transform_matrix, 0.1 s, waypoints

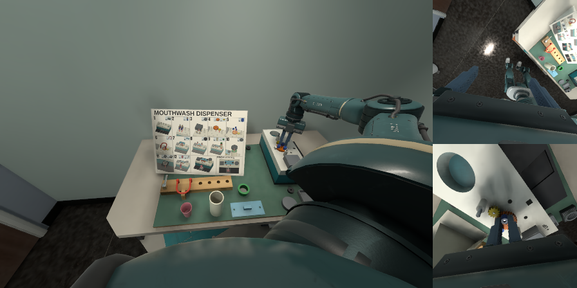R 344 -624 149, -9 18 -98, -90 -44 0, 13. L 392 278 620, 0 0 -100, 0 -100 0, 110. Base. Head -35 42. Camera 98 -48 620, 61 -43 -67, -57 -82 0
right matrix: 0.433 -0.897 -0.091 0.344 -0.878 -0.443 0.184 -0.624 -0.206 0.000 -0.979 0.149; gripper: 0.013
left matrix: 1.000 0.000 0.001 0.392 0.000 -1.000 0.000 0.278 0.001 0.000 -1.000 0.620; gripper: 0.110
base: 0.000 0.000 0.000
head: -0.611 0.733

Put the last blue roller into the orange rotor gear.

right matrix: 0.438 -0.894 -0.097 0.345 -0.875 -0.449 0.181 -0.624 -0.205 0.006 -0.979 0.150; gripper: 0.023
head: -0.610 0.732
